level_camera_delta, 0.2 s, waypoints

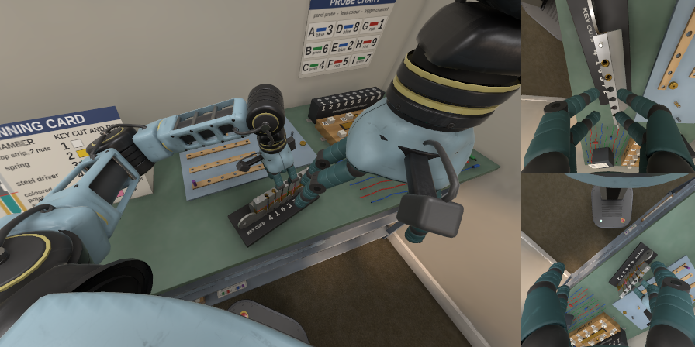R 120 208 122, 0 100 0, -94 0 34, 112, tips 19 -66 131, 19 66 131, -19 66 131, -19 -66 131. L 54 401 316, 21 97 9, -41 0 91, 22, tips 18 19 131, 19 -19 131, -19 -19 131, -19 18 131. Base. Head 20 50. Camera 573, 0 77 64, 100 0 0

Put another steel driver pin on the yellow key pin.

R500500500500500500500 L499496501500500500501t500500500i500499500m500500500r500500500 B500500500
